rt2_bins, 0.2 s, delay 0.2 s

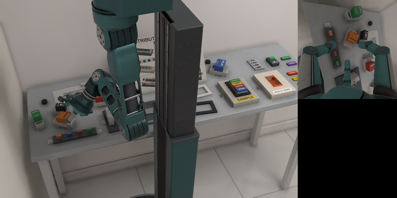R 253 -243 132, 39 -49 -78, -62 -77 17, 67, tips 0 -42 153, 36 21 152, -36 21 152. Base. Camera 269 960 1159, -22 -74 -64, -95 30 -2

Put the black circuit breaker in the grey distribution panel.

0 134 101 123 132 135 96 139 128 128 128 128 128 128 128 128 128 128 128 128
